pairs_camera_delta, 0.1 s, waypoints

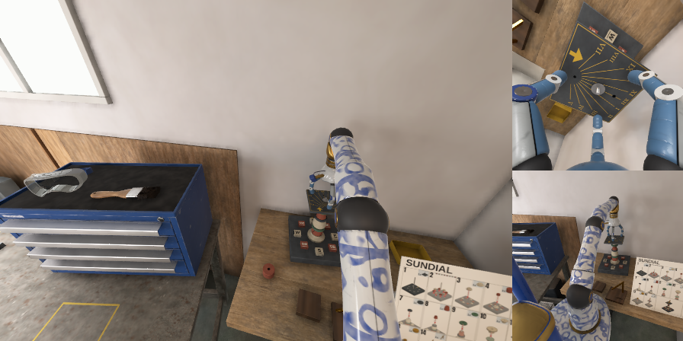R 288 106 744, 1 85 53, 11 -53 84, 100, tips 0 -58 146, 50 29 147, -50 29 147. Base. Camera 771, 0 -85 -53

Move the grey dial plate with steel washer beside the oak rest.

position x=+0 y=-1 z=-1 rotation rx=+0.2 ry=+0.2 rz=+0.2 grip=+42 thumb thumb_x=+0 thumb_y=-35 thumb_z=-7 index index_x=+31 index_y=+18 index_z=-7 middle middle_x=-30 middle_y=+17 middle_z=-7 | base forward=+0 left=+0 turn_left=+0.0
